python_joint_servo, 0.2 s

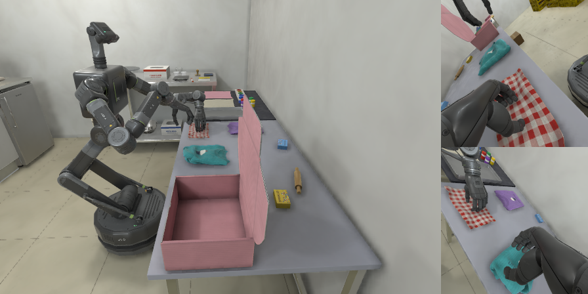R joints 50 42 -33 123 54 -93 28, 451 -171 173, 0 1 -100, 91 42 0, 46, tips 15 16 124, 21 77 125, 4 77 125, -12 78 121, -28 79 109. L joints 51 26 -43 76 79 -81 -58, 514 111 15, 0 -1 -100, -2 100 -1, 41, tips 15 -18 124, 21 -73 125, 4 -75 125, -13 -74 122, -28 -75 109. Torso joints 277. Base. Camera 606 -1361 635, 4 89 -46, 100 -4 0
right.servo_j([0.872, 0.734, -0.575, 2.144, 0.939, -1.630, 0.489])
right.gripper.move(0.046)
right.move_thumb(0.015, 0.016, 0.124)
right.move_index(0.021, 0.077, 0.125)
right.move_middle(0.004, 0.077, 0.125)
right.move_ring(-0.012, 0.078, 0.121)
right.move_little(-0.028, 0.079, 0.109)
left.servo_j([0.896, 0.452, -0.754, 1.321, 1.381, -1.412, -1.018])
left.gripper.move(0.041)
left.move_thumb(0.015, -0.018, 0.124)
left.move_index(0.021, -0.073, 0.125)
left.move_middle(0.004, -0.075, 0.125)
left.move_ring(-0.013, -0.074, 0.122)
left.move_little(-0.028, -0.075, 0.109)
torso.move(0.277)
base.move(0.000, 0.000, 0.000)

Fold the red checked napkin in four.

right.servo_j([0.873, 0.734, -0.575, 2.144, 0.939, -1.631, 0.489])
right.move_middle(0.004, 0.078, 0.124)
right.move_little(-0.027, 0.079, 0.110)
left.servo_j([0.892, 0.451, -0.755, 1.318, 1.381, -1.409, -1.021])
left.gripper.move(0.034)
left.move_thumb(0.015, -0.021, 0.124)
left.move_index(0.021, -0.069, 0.125)
left.move_middle(0.004, -0.071, 0.125)
left.move_ring(-0.013, -0.069, 0.122)
left.move_little(-0.028, -0.070, 0.109)
